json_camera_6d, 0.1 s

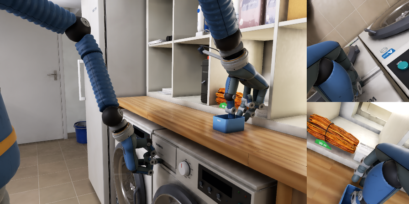R 323 47 904, -8 95 30, 90 -6 44, 28, tips 26 48 198, 42 102 200, 11 102 200, -19 65 107. L 23 266 1076, 87 29 39, 33 -94 -5, 0, tips 38 -71 129, 32 -77 199, 10 -70 120, -18 -64 107. Camera 1162, 0 -99 -15
{"right": {"position": [0.323, 0.047, 0.904], "rotation": [-0.437, -0.309, 0.845, 0.896, -0.064, 0.440], "gripper": 0.028, "thumb": [0.026, 0.048, 0.198], "index": [0.042, 0.102, 0.200], "middle": [0.011, 0.102, 0.200], "ring": [-0.019, 0.065, 0.107]}, "left": {"position": [0.023, 0.266, 1.076], "rotation": [-0.355, -0.179, 0.918, 0.335, -0.941, -0.054], "gripper": 0.000, "thumb": [0.038, -0.071, 0.129], "index": [0.032, -0.077, 0.199], "middle": [0.010, -0.070, 0.120], "ring": [-0.018, -0.064, 0.107]}}

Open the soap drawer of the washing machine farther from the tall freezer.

{"right": {"position": [0.323, 0.059, 0.905], "rotation": [-0.435, -0.310, 0.845, 0.897, -0.065, 0.438], "gripper": 0.029, "thumb": [0.026, 0.048, 0.199], "index": [0.042, 0.102, 0.200], "middle": [0.011, 0.102, 0.200], "ring": [-0.019, 0.065, 0.107]}, "left": {"position": [0.028, 0.256, 1.077], "rotation": [-0.351, -0.174, 0.920, 0.290, -0.955, -0.070], "gripper": 0.000, "thumb": [0.038, -0.071, 0.129], "index": [0.032, -0.077, 0.199], "middle": [0.010, -0.070, 0.120], "ring": [-0.018, -0.064, 0.107]}}
